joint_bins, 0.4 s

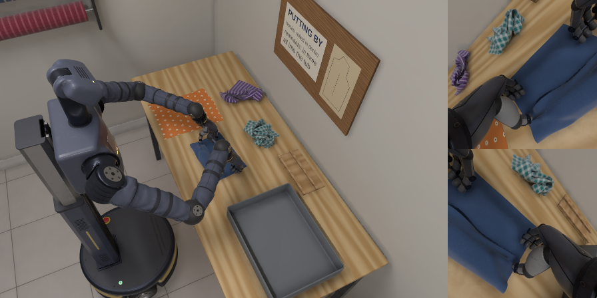R joints 50 21 -61 82 40 -79 36, 570 -77 25, -28 -7 -96, 93 23 -29, 45, tips 15 17 124, 21 77 125, 4 76 125, -12 78 122, -27 79 109. L joints 48 30 -62 92 39 -82 53, 542 128 25, -30 -1 -95, -95 -1 30, 46, tips 15 -16 125, 21 -77 125, 4 -77 125, -12 -77 122, -27 -79 109. Torso joints 700. Base. Camera 181 -938 1414, 24 56 -79, 92 -38 1

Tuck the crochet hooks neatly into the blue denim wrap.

134 122 130 115 130 129 122 119 128 128 128 128 127 128 128 128 128 128 128 128 128 128 128 133 125 130 117 131 130 121 121 128 128 128 128 128 128 128 128 128 128 128 128 128 128 128 128 128 128 128
